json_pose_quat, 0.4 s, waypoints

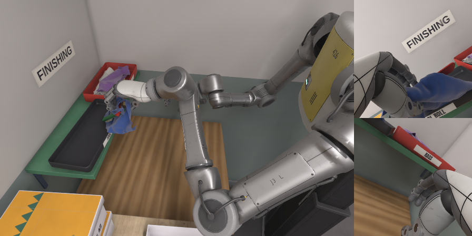R 613 -92 268, 32 3 -95, 95 -2 32, 49, tips 13 18 134, 25 83 135, 7 84 135, -11 84 131. L 697 210 462, 47 4 -88, -86 -19 -47, 24, tips 15 -29 134, 24 -71 136, 7 -68 135, -12 -65 131. Base. Camera 363 647 885, 22 -71 -66, -94 -33 4
{"right": {"position": [0.613, -0.092, 0.268], "rotation": [0.106, 0.702, 0.693, 0.126], "gripper": 0.049, "thumb": [0.013, 0.018, 0.134], "index": [0.025, 0.083, 0.135], "middle": [0.007, 0.084, 0.135], "ring": [-0.011, 0.084, 0.131]}, "left": {"position": [0.697, 0.210, 0.462], "rotation": [0.169, -0.752, 0.613, -0.175], "gripper": 0.024, "thumb": [0.015, -0.029, 0.134], "index": [0.024, -0.071, 0.136], "middle": [0.007, -0.068, 0.135], "ring": [-0.012, -0.065, 0.131]}, "base": [0.000, 0.000, 0.000]}

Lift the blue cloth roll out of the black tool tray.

{"right": {"position": [0.605, -0.100, 0.246], "rotation": [0.087, 0.713, 0.682, 0.140]}, "left": {"position": [0.659, 0.182, 0.451], "rotation": [0.169, -0.750, 0.616, -0.172], "gripper": 0.010, "thumb": [0.016, -0.041, 0.132], "index": [0.025, -0.063, 0.134], "middle": [0.006, -0.067, 0.134], "ring": [-0.012, -0.064, 0.131]}}
